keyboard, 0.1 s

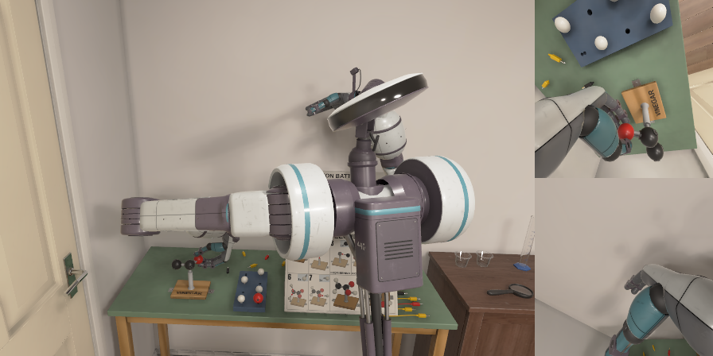R 174 216 1469, -93 38 2, 7 13 99, 119, tips 21 -14 152, 30 130 154, 6 130 155. L -261 799 1331, -95 30 -6, -27 -92 -29, 25, tips 20 -36 153, 34 -84 155, 8 -79 154. Base. Camera 926, 0 32 95, 100 -1 0

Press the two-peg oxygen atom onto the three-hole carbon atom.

L> d3 w3 x15
